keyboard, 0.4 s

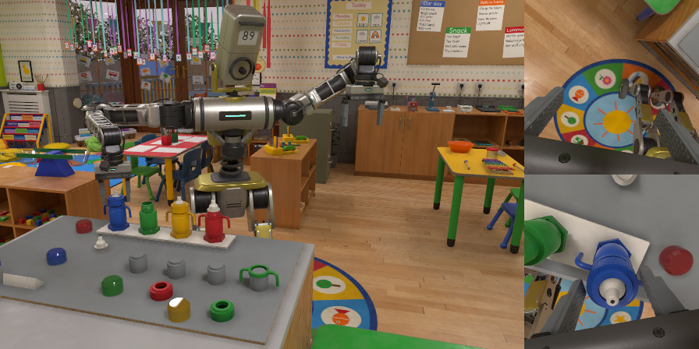R -482 447 1299, 0 100 0, -96 0 -29, 66. L 329 201 1356, 0 100 0, -98 0 -21, 110. Base. Camera 571, 0 27 96, 100 0 0

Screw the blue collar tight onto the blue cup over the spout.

R> q48
